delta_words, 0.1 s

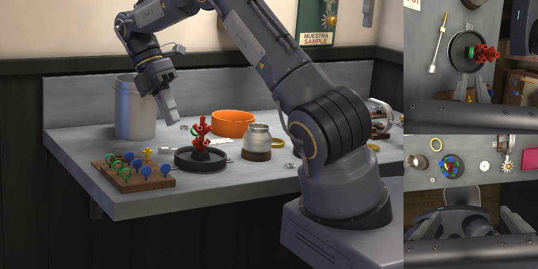R 414 171 1458, 0 100 0, 89 0 46, 110. L -42 401 1409, 43 83 -36, 40 -53 -75, 14. Base. Camera 499, 2 29 96, 100 -6 0

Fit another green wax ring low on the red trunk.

R right 0 L left 36 near 29 tipaway 8 tipleft 4 B500500500
